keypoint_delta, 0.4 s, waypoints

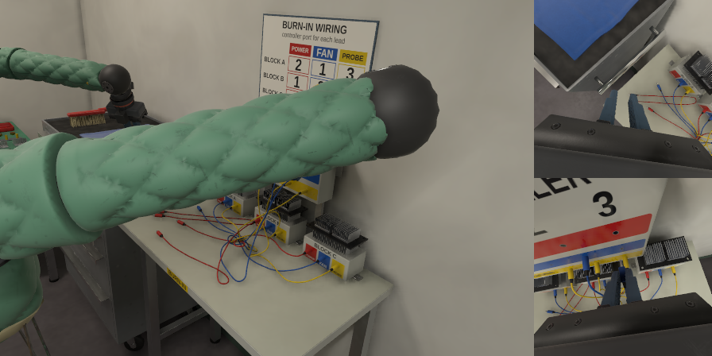R 108 415 1017, 42 82 39, 68 0 -73, 10. L -415 387 1229, 9 91 41, 98 0 -22, 21. Base. Camera 1476, 2 39 92, 100 -6 0

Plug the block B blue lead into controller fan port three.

R517500506507501492492501508 L500500500 B500500500
